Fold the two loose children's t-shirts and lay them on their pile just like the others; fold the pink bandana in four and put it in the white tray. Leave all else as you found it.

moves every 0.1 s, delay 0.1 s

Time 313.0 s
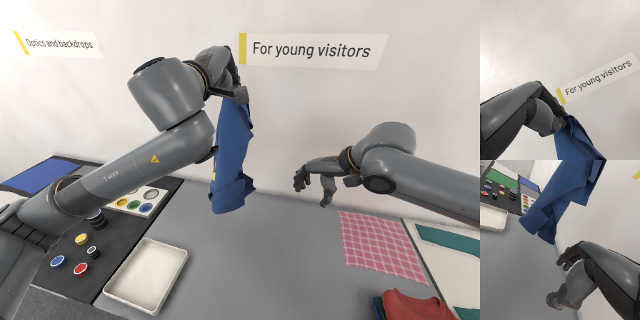C535 R548590338500600500442500582057t516510623i527584625m506584625r484584621e624552253 L496526358532563571498575434000t514461623i524449625m506447625r487452621e408569294 E500535

hold
hold
hold
hold
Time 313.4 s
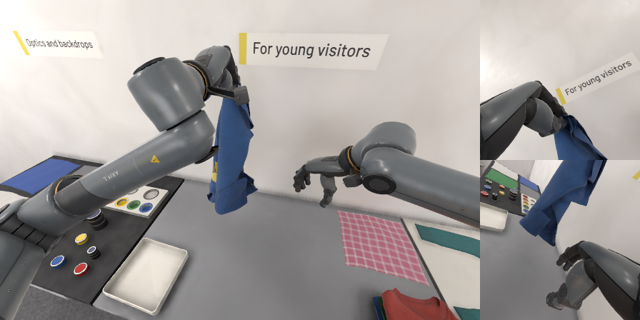C535 R548590338500600500442500582057t516510623i527584625m506584625r484584621e624552253 L496526358532563571498575434000t514461623i524449625m506447625r487452621e408569294 E500535

hold
hold
hold
hold
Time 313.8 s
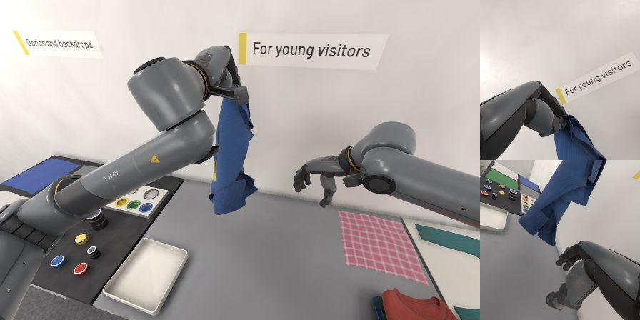C535 R548590338500600500442500582057t516510623i527584625m506584625r484584621e624552253 L496526358532563571498575434000t514461623i524449625m506447625r487452621e408569294 E500535

hold
hold
hold
hold
